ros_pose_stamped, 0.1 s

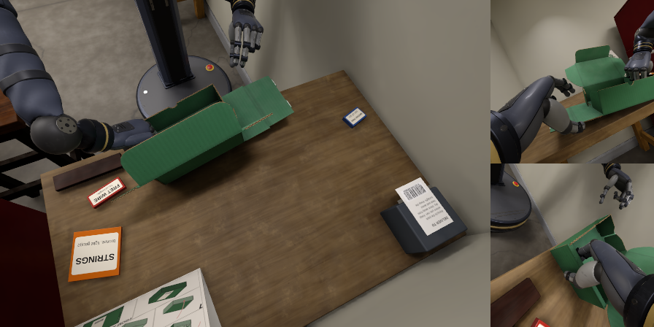R 603 -258 31, 21 9 -97, -35 94 1, 5, tips 17 36 124, 23 59 125, 7 53 124, -10 43 56, -22 42 51. L 513 39 118, 61 -46 -64, -67 13 -73, 68, tips 15 -6 124, 24 -88 125, 6 -88 125, -10 -40 66, -21 -39 60. Base. Camera 957 -207 631, -32 23 -92, 48 87 5
right_pose: {position: {x: 0.6027, y: -0.2578, z: 0.0313}, orientation: {x: -0.176, y: 0.977, z: 0.026, w: 0.114}}
right_gripper: {position: 0.0050}
right_thumb: {thumb_x: 0.0169, thumb_y: 0.0357, thumb_z: 0.1242}
right_index: {index_x: 0.0227, index_y: 0.0586, index_z: 0.1250}
right_middle: {middle_x: 0.0067, middle_y: 0.0528, middle_z: 0.1241}
right_ring: {ring_x: -0.0102, ring_y: 0.0434, ring_z: 0.0557}
right_little: {little_x: -0.0218, little_y: 0.0415, little_z: 0.0512}
left_pose: {position: {x: 0.5127, y: 0.0386, z: 0.1184}, orientation: {x: -0.523, y: 0.740, z: -0.403, w: 0.127}}
left_gripper: {position: 0.0676}
left_thumb: {thumb_x: 0.0149, thumb_y: -0.0055, thumb_z: 0.1242}
left_index: {index_x: 0.0239, index_y: -0.0882, index_z: 0.1253}
left_middle: {middle_x: 0.0064, middle_y: -0.0881, middle_z: 0.1254}
left_ring: {ring_x: -0.0098, ring_y: -0.0403, ring_z: 0.0659}
left_little: {little_x: -0.0214, little_y: -0.0390, little_z: 0.0595}
base: {forward: 0.0000, left: 0.0000, turn_left: 0.000}

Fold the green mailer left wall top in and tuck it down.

right_pose: {position: {x: 0.6012, y: -0.2606, z: 0.0254}, orientation: {x: -0.178, y: 0.977, z: 0.024, w: 0.111}}
right_gripper: {position: 0.0000}
right_thumb: {thumb_x: 0.0130, thumb_y: 0.0518, thumb_z: 0.1182}
right_index: {index_x: 0.0216, index_y: 0.0486, index_z: 0.1213}
right_middle: {middle_x: 0.0061, middle_y: 0.0476, middle_z: 0.1213}
right_ring: {ring_x: -0.0103, ring_y: 0.0431, ring_z: 0.0565}
right_little: {little_x: -0.0216, little_y: 0.0418, little_z: 0.0520}
left_pose: {position: {x: 0.5200, y: 0.0470, z: 0.0936}, orientation: {x: -0.516, y: 0.720, z: -0.425, w: 0.186}}
left_gripper: {position: 0.0730}
left_thumb: {thumb_x: 0.0150, thumb_y: -0.0024, thumb_z: 0.1242}
left_index: {index_x: 0.0239, index_y: -0.0911, index_z: 0.1253}
left_middle: {middle_x: 0.0064, middle_y: -0.0910, middle_z: 0.1254}
left_ring: {ring_x: -0.0099, ring_y: -0.0404, ring_z: 0.0657}
left_little: {little_x: -0.0210, little_y: -0.0391, little_z: 0.0593}
